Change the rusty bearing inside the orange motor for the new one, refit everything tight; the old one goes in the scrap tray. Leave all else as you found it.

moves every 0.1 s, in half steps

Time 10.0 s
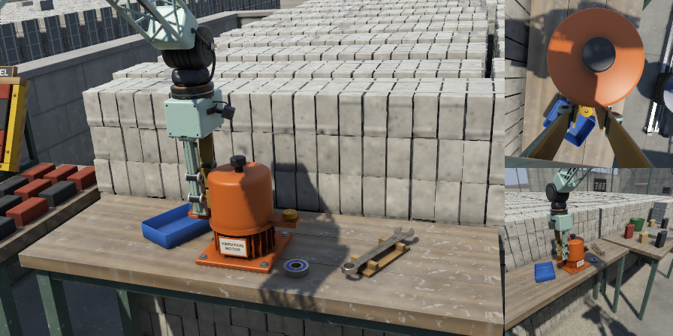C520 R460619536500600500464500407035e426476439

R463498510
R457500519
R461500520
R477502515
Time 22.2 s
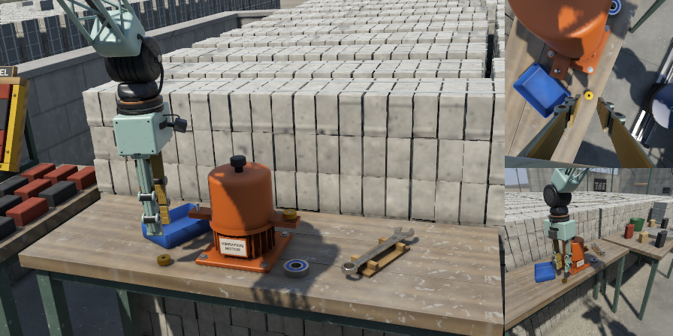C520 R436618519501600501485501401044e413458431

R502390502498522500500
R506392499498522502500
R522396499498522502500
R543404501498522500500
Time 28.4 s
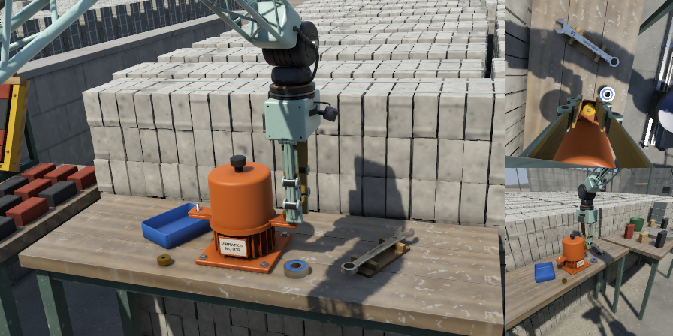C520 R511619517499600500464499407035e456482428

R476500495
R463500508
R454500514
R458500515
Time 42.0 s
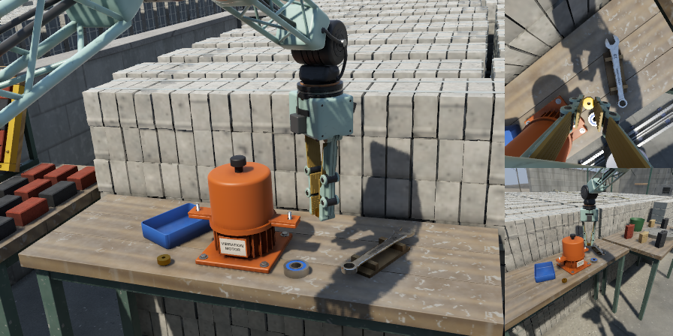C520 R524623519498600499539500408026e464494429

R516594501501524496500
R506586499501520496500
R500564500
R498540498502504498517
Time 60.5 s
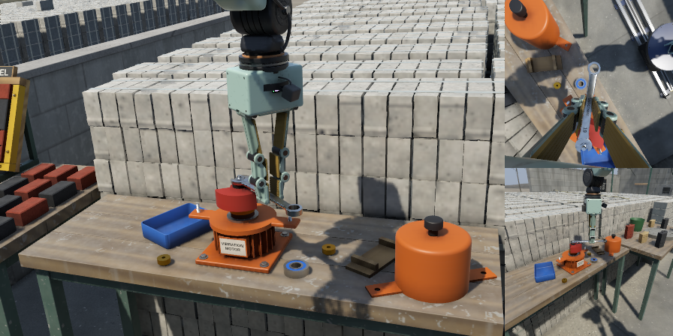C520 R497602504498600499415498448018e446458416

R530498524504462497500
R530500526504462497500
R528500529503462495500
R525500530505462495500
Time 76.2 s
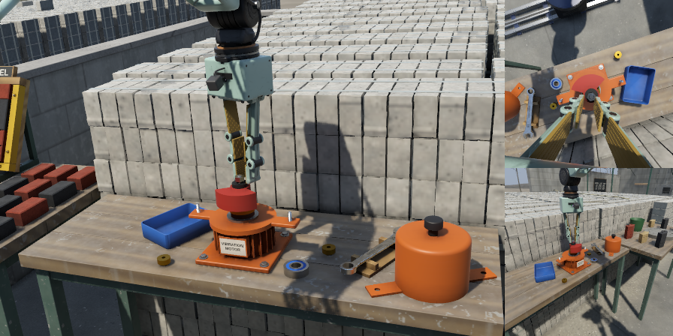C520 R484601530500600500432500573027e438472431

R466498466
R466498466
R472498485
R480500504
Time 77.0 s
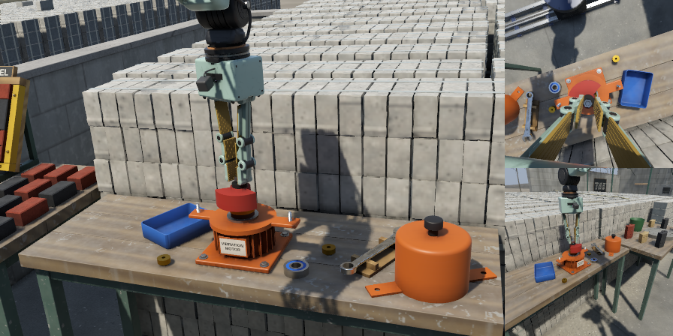C520 R481601530500600499432501573026e436471431

R528502515
R517500494
R497500476
R477500470
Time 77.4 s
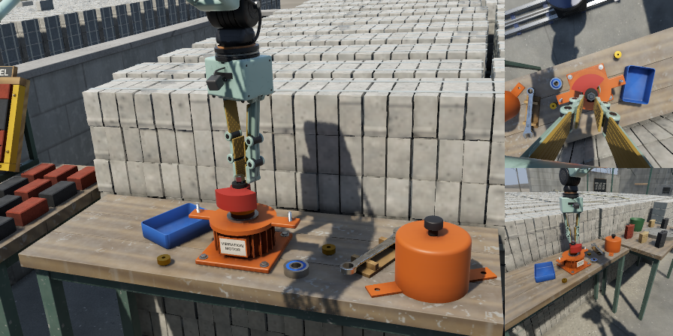C520 R484601530500600500432500573027e438472431

R466500464
R466498466
R472500485
R482500504
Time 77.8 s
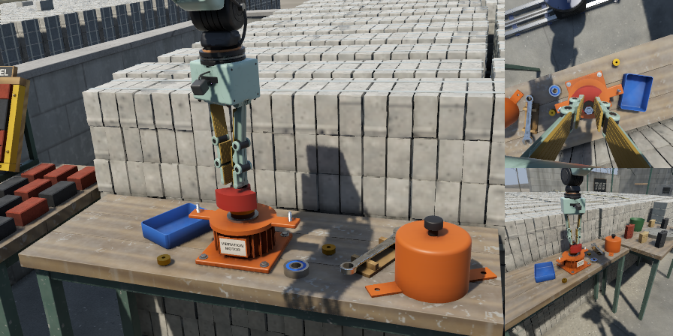C520 R478601525500600501432500573026e434464427

R503500524
R523500530
R536500535
R535502531
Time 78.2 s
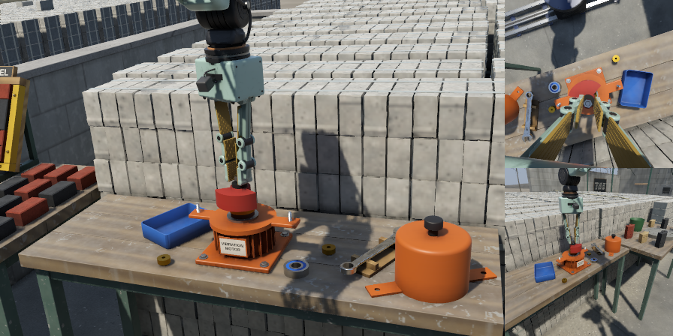C520 R481601530500600499432501573026e437471431

R528502515
R517502494
R495500477
R477500470
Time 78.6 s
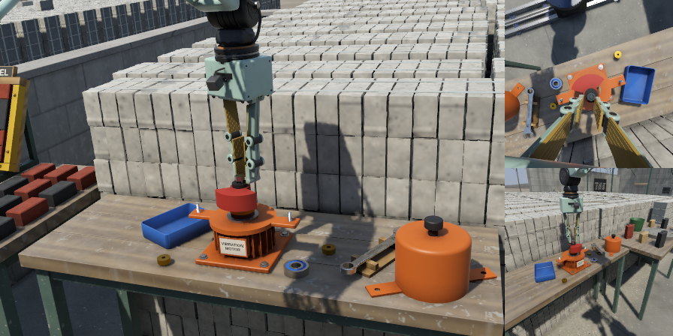C520 R484601530500600500432500573026e438472431

R466498464
R466498466
R472498485
R483498506
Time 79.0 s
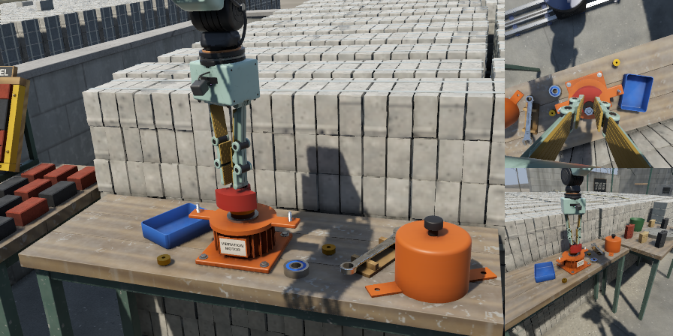C520 R478601524500600501432500573026e434464427

R503500524
R525500530
R539502531
R540502526
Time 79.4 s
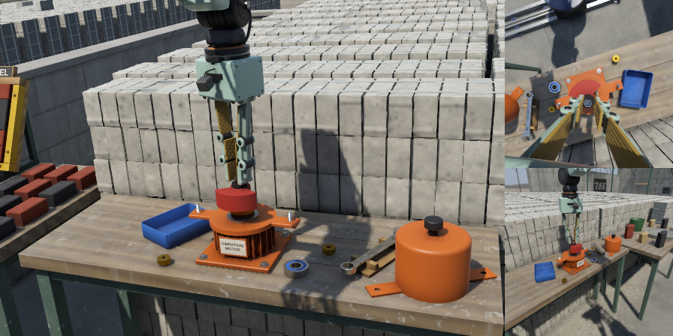C520 R482601530500600499432501573026e437471431

R525502513
hold
R500500500
hold
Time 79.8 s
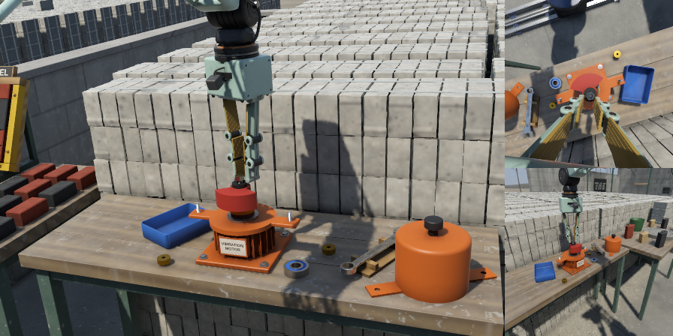C520 R485601532500600499432500573026e439474432

hold
hold
R488494490500510500500
R477490480500520500500
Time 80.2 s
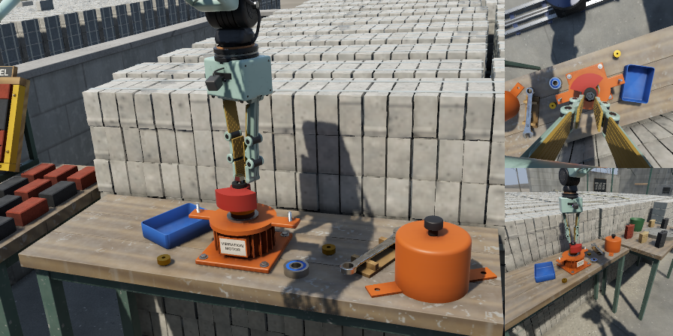C520 R484601531500600500434500575026e438472431

R480488482500522500500
R490494490500520500474
hold
R498498498
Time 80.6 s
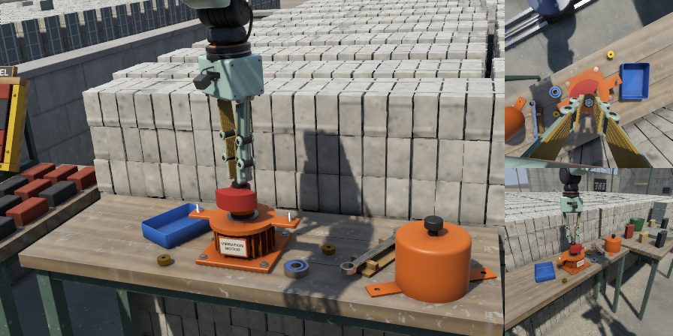C520 R481599528500600500444500583026e436468429

hold
R500500500500494500500
R500500500500468500500
R500498500500440500500
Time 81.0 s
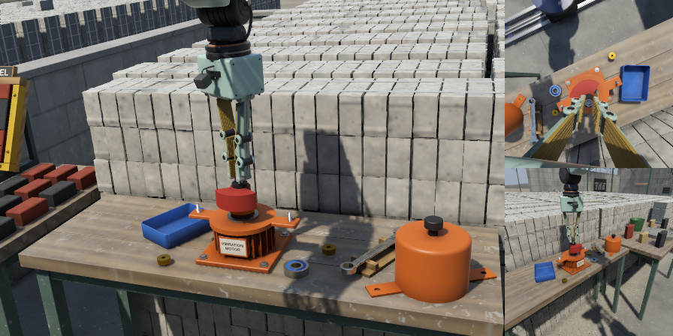C520 R481599528500600500436500577018e436468429

R500498500500426500500
R500496500500424500500
R500498500500426500500
R500498500500426500500
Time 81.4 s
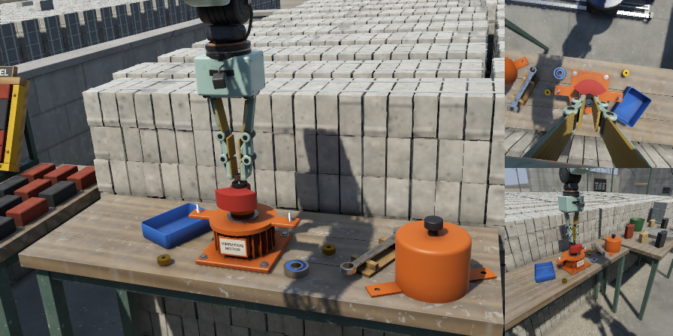C520 R481599528500600500405500532018e436468429

R500498500500426500500
R500496500500432500500
R500498500500456500500
hold
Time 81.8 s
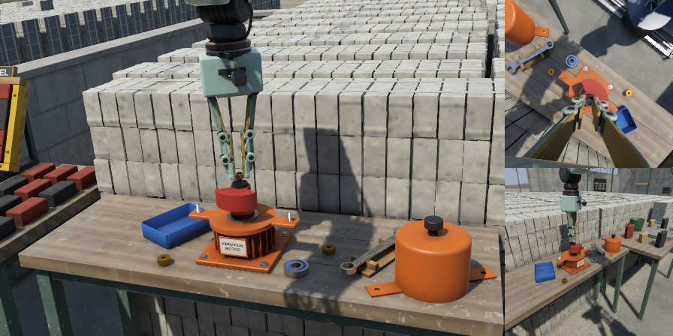C520 R481598528500600500401500486018e436468429

hold
hold
R500472500500498500500
R498444500500494500500
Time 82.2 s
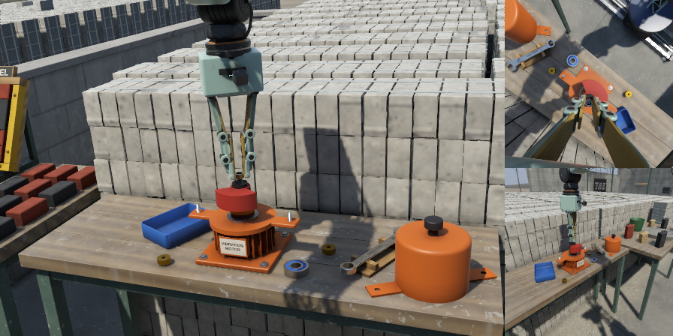C520 R481597528500600500401500485018e436467429

R490426500500490500500
R480440500498488500500
R459474500498488500500
R439510502498488500500
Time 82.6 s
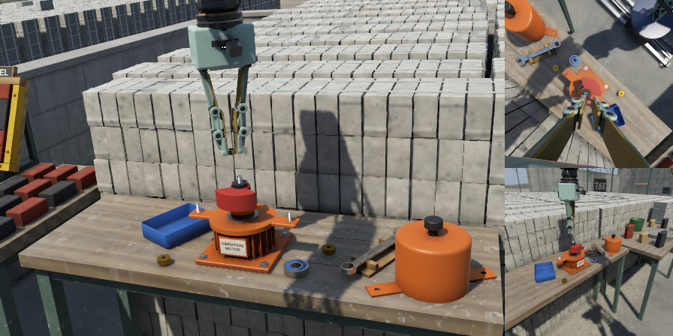C520 R476584528500600500403500477018e432461426

R425544503500486500500
R417556503498484500500
R415558502500484500500
R415560503500482500500
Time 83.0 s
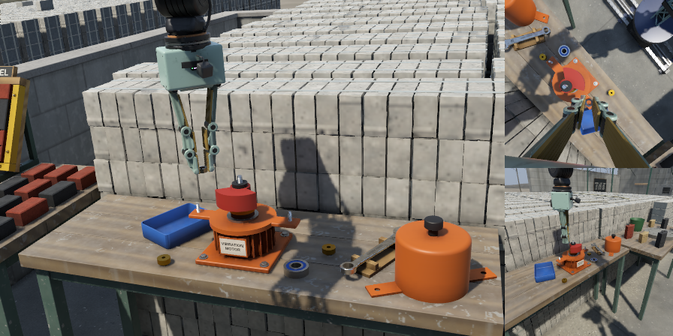C520 R459595529501600500406500466018e423460429

R415560502500482502500
R415560502500484502500
R415560502500482502500
R415560503500482502500
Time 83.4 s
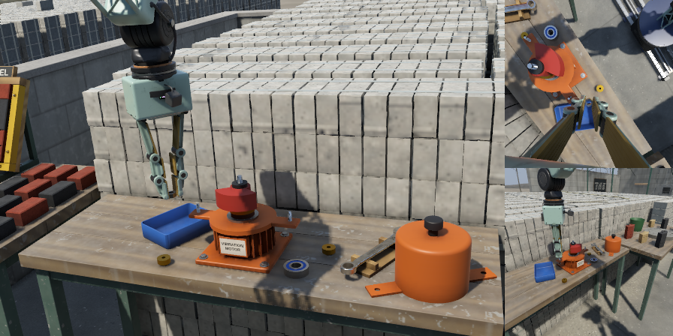C520 R441608529501600500411501454018e414461432

R417564503500484502500
R421566502500484502500
R433576502500482502500
R451586502500482502500
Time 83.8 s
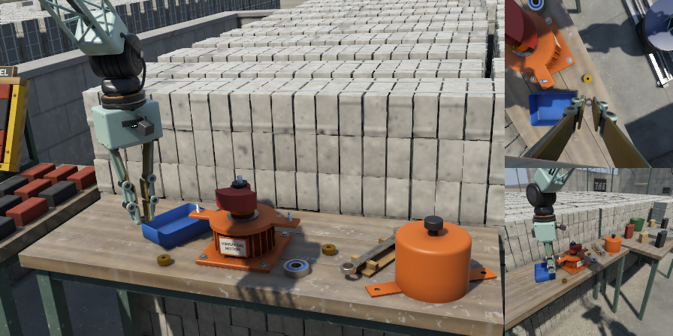C520 R424623530501600499418500443018e406466438

R473592499500484502500
R489584498502486502500
R498560500
R500538500502498502516
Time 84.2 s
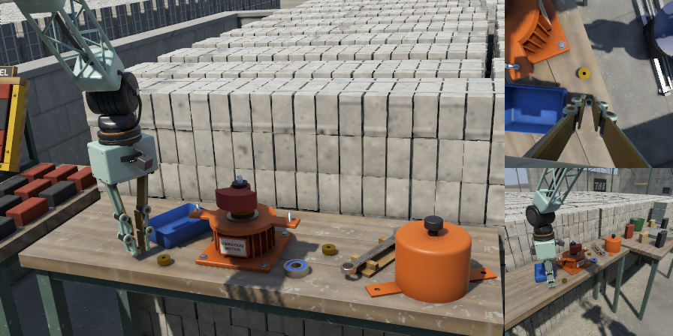C520 R421640529500600499424500435018e405476444

R500516500
hold
hold
hold
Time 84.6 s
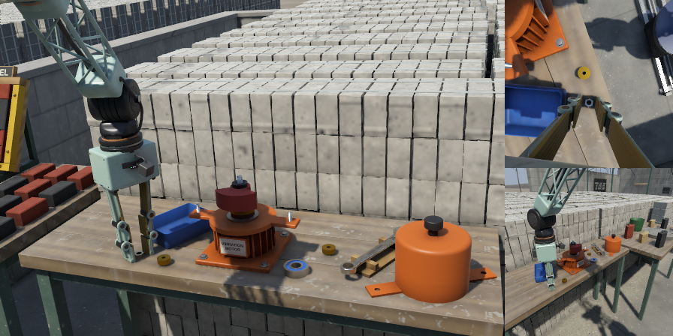C520 R421642529500600500424500435034e405477445

hold
R500470500500498500500
R502438500500494500506
R510408498500490500500
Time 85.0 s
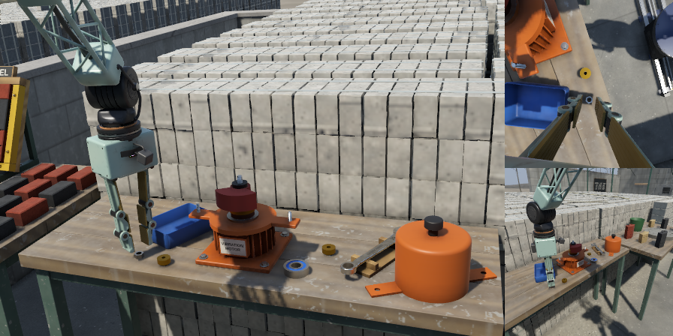C520 R421634529500600500426500433035e405473442

R520406498500486500515
R542410495498484500500
R562418493498484500509
R578434494498486500500
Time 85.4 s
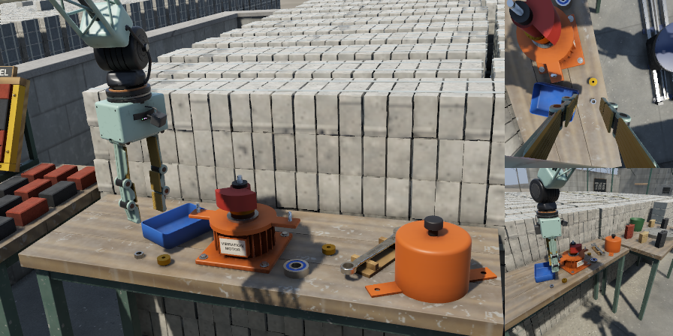C520 R431615529500600501434500425058e408463435

R584438493498486500509
R588440492498484500500
R588440492500484500509
R586440490500484498500
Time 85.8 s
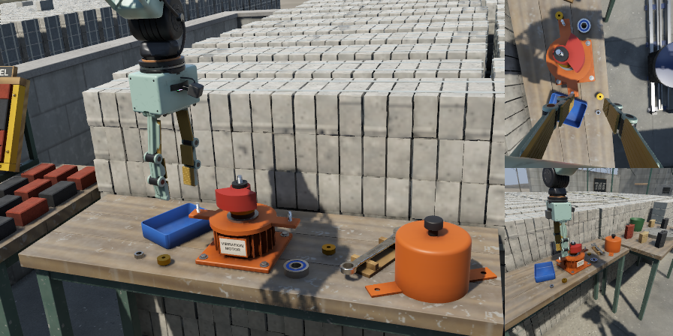C520 R450602527499600501443500418076e418459430

R586440490500484498509
R584442493500486498500
R586442492500486498507
R580448493498486498500
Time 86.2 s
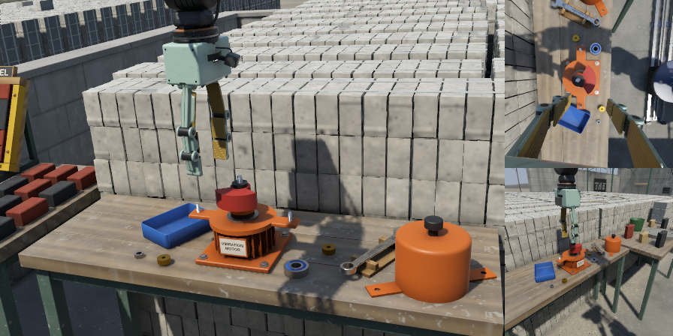C520 R468589525499600501453500412091e427457425

R572462493498488498500
R558498494500490498500
R544534495500490498500
R524566499500490498500
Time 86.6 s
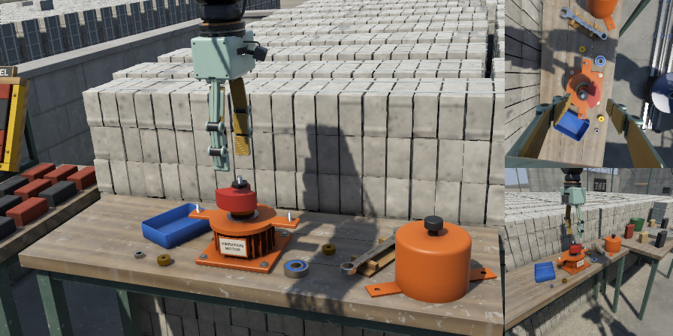C520 R479591524499600500461499408091e434460425

R508580500500490498503
R498584500
R498582500502498498500
R500564500
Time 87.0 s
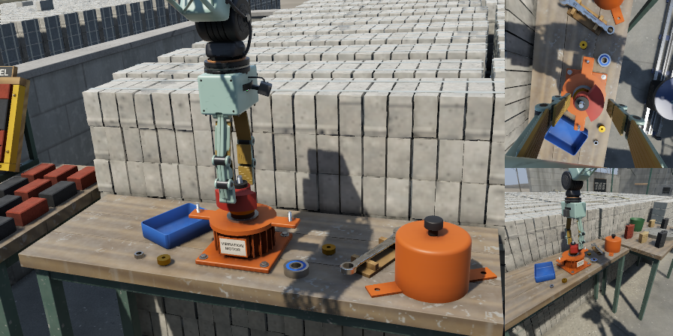C520 R480608524500600499464499407094e436468429

R500542500
R498520500
hold
hold
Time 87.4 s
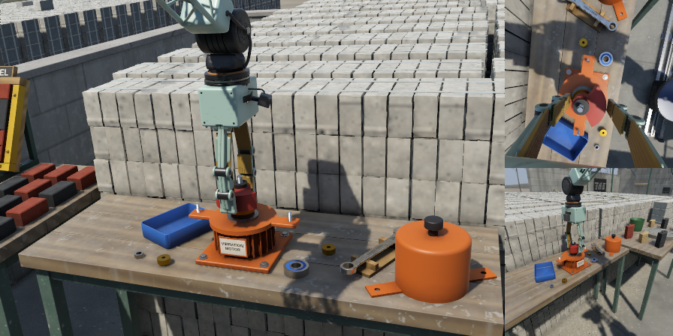C520 R479612524500600500464500407094e437470430

R500500500500500500460
R500500500500500500460
R500500500500500500460
R500500500500500500460
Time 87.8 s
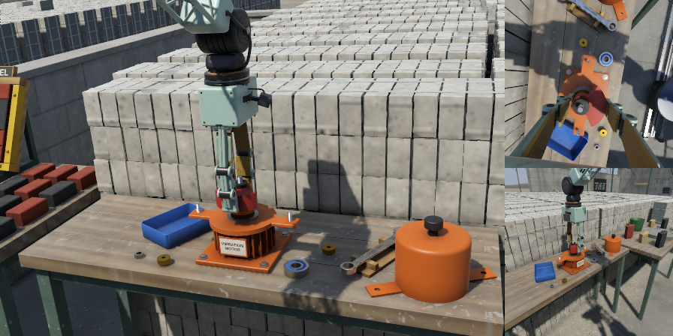C520 R479612524500600500464500407076e437470430

R500500500500500500490
R500500500500500500490
R500500500500500500490
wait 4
R500474500
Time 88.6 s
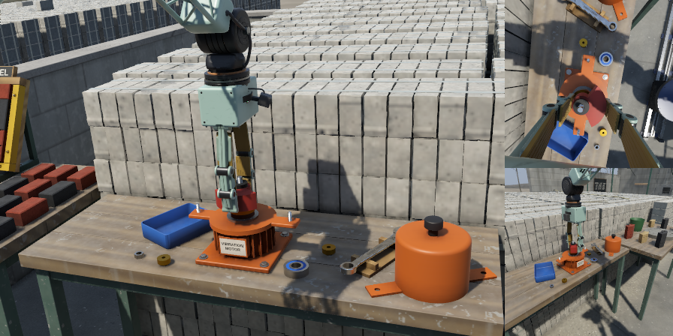C520 R479612524500600500464500407075e437470430

R500446500
R500422500
R500418500
R500412500
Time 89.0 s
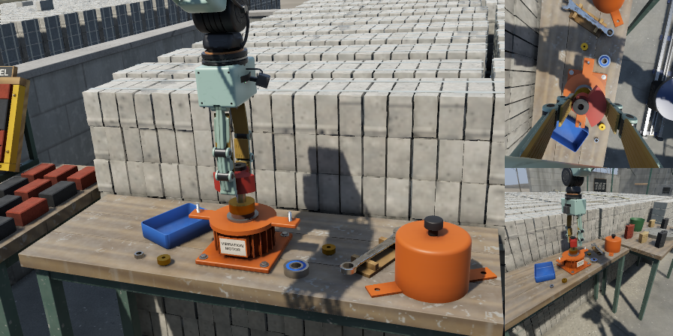C520 R479600524500600500464500407075e435464427

R498412500
R480416504
R461438510
R438476515
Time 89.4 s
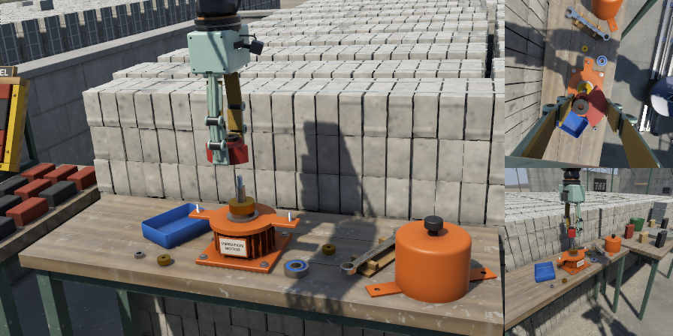C520 R476585525500600500464500407075e432458424

R422512518
R410538521
R406542522
R404540522
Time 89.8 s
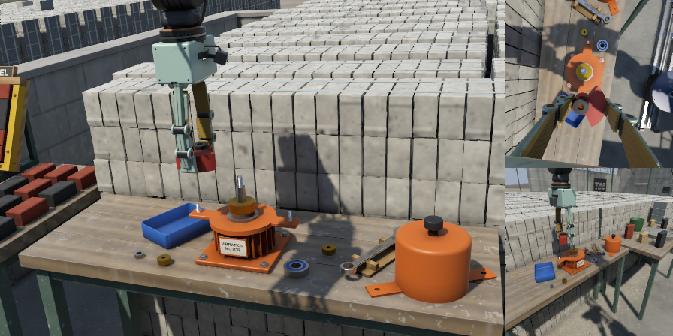C520 R457592529501600500464500407075e422458428

R404542522
R404542520
R404540522
R404540520
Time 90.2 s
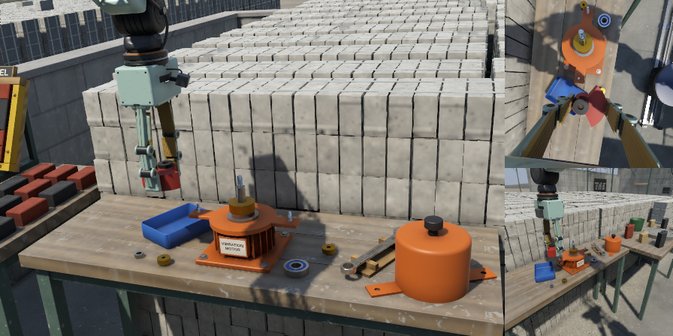C520 R437602534501600500464500407075e411461433

R404542522
R406542522
R404542522
R404542520
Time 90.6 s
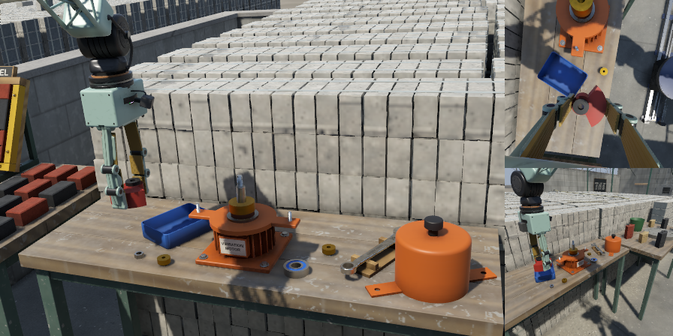C520 R416613539501600500464500407075e400467439

R408546521500500502500
R422558518
R439574513
R465584507
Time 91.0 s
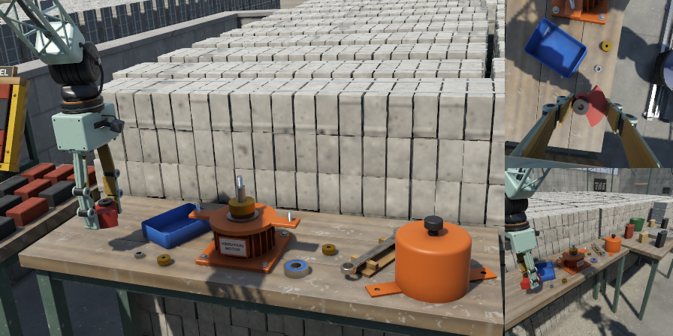C520 R399627542501600499464500407075e391476446

R486582503
R500560500
R504542497502500502518
R502514498
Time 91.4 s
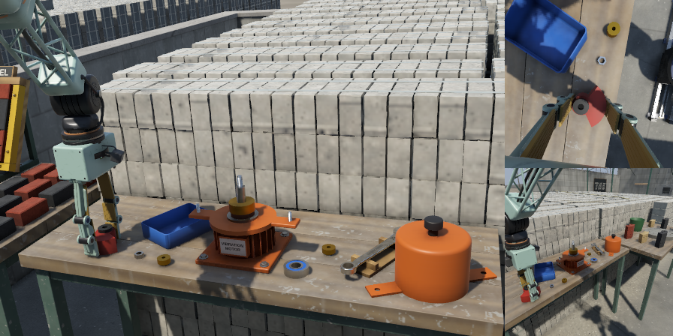C520 R398642543500600500464500407077e390484450

hold
hold
hold
hold
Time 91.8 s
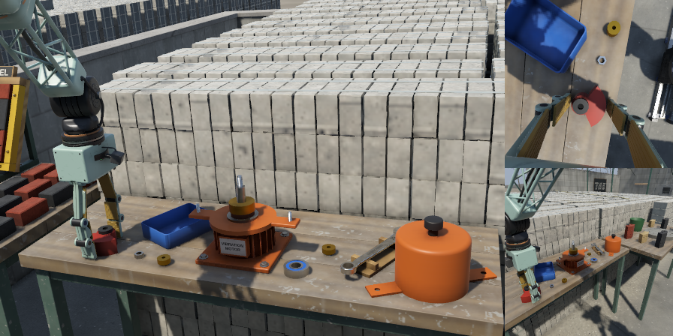C520 R397642543500600500464500407094e390484450

hold
R500468500
R502432500
R502400500
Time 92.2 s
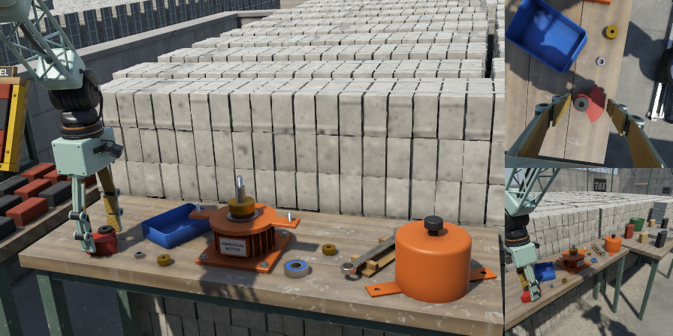C520 R398635543500600501464501407094e390480448

R506396499498502500497
R525402495
R551410491498504500495
R577430488498504500500
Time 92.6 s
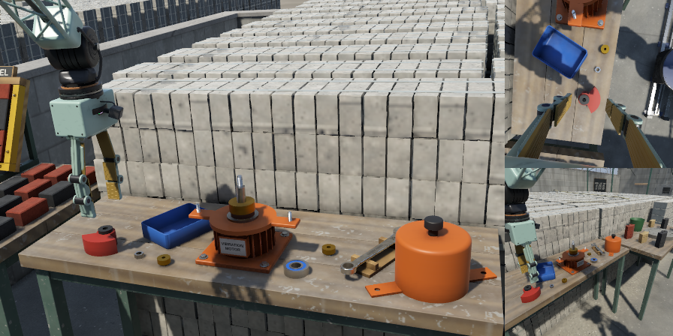C520 R403614542500600501462501407089e393468441

R592446483498504500500
R600456481498504500500
R602460481498504500495
R602460481
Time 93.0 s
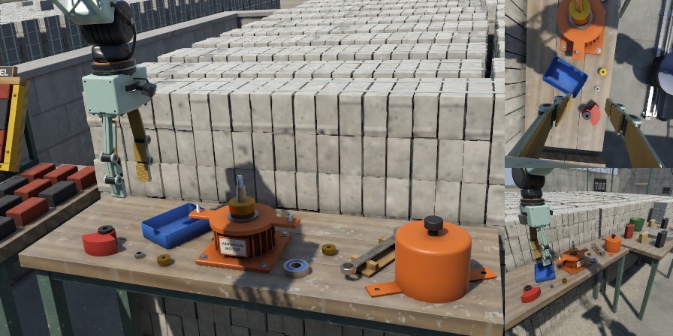C520 R421605539499600501460500408086e405463436

R602460481498502498500
R600458481500504498497
R601460483500504498495
R600460481
